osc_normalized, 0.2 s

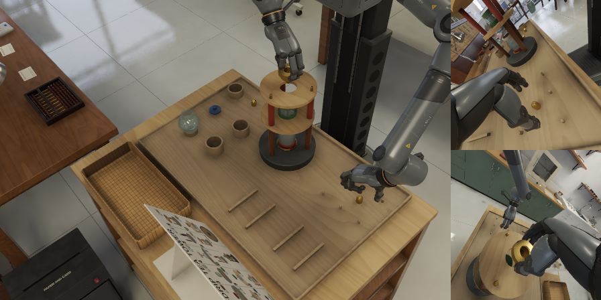R 422 196 358, 0 1 -100, 25 97 1, 51, tips 17 12 124, 26 79 124, 6 79 125, -13 42 57. L 392 499 69, 0 0 -100, -26 97 0, 76, tips 17 0 123, 28 -93 125, 6 -93 124, -13 -40 67. Base. Camera 1092 943 1173, -33 -57 -75, -81 58 -9

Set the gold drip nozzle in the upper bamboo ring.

[0.010, 0.012, -0.017, 0.000, 0.000, 0.000, 0.26, 0.000, 0.000, 0.000, 0.000, 0.000, 0.000, 0.000, 0.000, 0.000, 0.000, 0.000, 0.000, 0.000, 0.000, 0.000, 0.000, 0.000, 0.000, -0.32, 0.000, -0.065, -0.001, -0.003, 0.047, 0.000, 0.000, 0.055, 0.000, 0.000, 0.000, 0.000, 0.000, 0.000, 0.000]
